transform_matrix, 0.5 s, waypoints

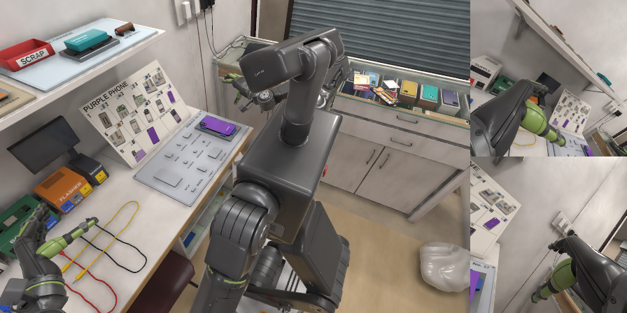R 434 -426 144, 69 -28 -66, 63 -22 75, 96, tips 15 -12 123, 21 102 125, 4 106 125, -13 107 122, -28 104 102. L 385 374 309, 29 -94 -18, -95 -28 -11, 96, tips 15 12 123, 21 -106 124, 4 -106 125, -13 -107 122, -28 -104 102. Base. Camera -57 413 773, 33 -58 -75, -88 -48 -1
right matrix: 0.352 0.628 0.694 0.434 0.936 -0.218 -0.277 -0.426 -0.022 0.747 -0.665 0.144; gripper: 0.096; thumb: 0.015 -0.012 0.123; index: 0.021 0.102 0.125; middle: 0.004 0.106 0.125; ring: -0.013 0.107 0.122; little: -0.028 0.104 0.102
left matrix: -0.053 -0.954 0.295 0.385 -0.199 -0.279 -0.939 0.374 0.979 -0.108 -0.175 0.309; gripper: 0.096; thumb: 0.015 0.012 0.123; index: 0.021 -0.106 0.124; middle: 0.004 -0.106 0.125; ring: -0.013 -0.107 0.122; little: -0.028 -0.104 0.102
base: 0.000 0.000 0.000

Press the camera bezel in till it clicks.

done
